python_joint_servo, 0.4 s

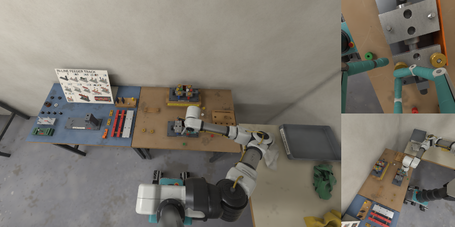R joints 60 43 -85 123 64 -89 125, 443 -110 96, -1 0 -100, 70 -71 0, 28, tips 0 -27 199, -7 1 189, -23 13 200. Torso joints 487. Base. Camera 37 -5 1172, 45 3 -89, 5 -100 0
arm.servo_j([1.050, 0.743, -1.478, 2.149, 1.110, -1.561, 2.185])
arm.gripper.move(0.028)
arm.move_thumb(0.000, -0.027, 0.199)
arm.move_index(-0.007, 0.001, 0.189)
arm.move_middle(-0.023, 0.013, 0.200)
torso.move(0.487)
base.move(0.000, 0.000, 0.000)

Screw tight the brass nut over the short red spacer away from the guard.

arm.servo_j([1.054, 0.745, -1.474, 2.152, 1.116, -1.565, 2.184])
arm.gripper.move(0.034)
arm.move_index(0.009, 0.013, 0.196)
arm.move_middle(-0.023, 0.014, 0.200)
